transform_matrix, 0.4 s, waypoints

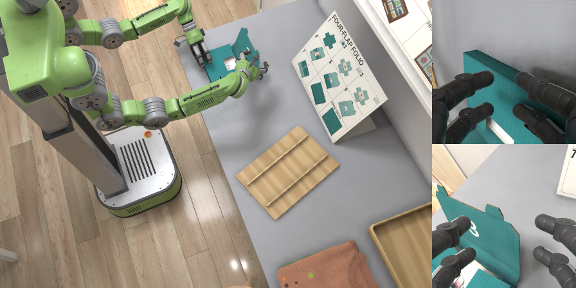R 686 -103 135, 60 59 -54, 54 -80 -28, 62, tips 19 -40 146, 18 39 147, -18 38 147, -18 -38 147. L 514 35 53, 9 -72 -69, -5 69 -72, 20, tips 18 18 146, 18 -18 147, -18 -18 146, -18 17 147. Base. Camera 263 -984 1538, 9 40 -91, 93 -37 -7
right matrix: 0.598 0.536 0.596 0.686 0.125 -0.797 0.591 -0.103 0.792 -0.279 -0.544 0.135; gripper: 0.062; thumb: 0.019 -0.040 0.146; index: 0.018 0.039 0.147; middle: -0.018 0.038 0.147; ring: -0.018 -0.038 0.147
left matrix: -0.995 -0.050 0.086 0.514 -0.097 0.689 -0.719 0.035 -0.024 -0.723 -0.690 0.053; gripper: 0.020; thumb: 0.018 0.018 0.146; index: 0.018 -0.018 0.147; middle: -0.018 -0.018 0.146; ring: -0.018 0.017 0.147
base: 0.000 0.000 0.000

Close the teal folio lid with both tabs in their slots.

right matrix: 0.654 0.290 0.699 0.710 0.069 -0.943 0.326 -0.083 0.753 -0.165 -0.637 0.158; gripper: 0.108; thumb: 0.019 -0.062 0.147; index: 0.018 0.062 0.147; middle: -0.018 0.062 0.147; ring: -0.018 -0.062 0.147
left matrix: -0.996 -0.065 0.067 0.511 -0.093 0.678 -0.729 0.035 0.002 -0.732 -0.682 0.044; index: 0.018 -0.018 0.146; ring: -0.018 0.039 0.149
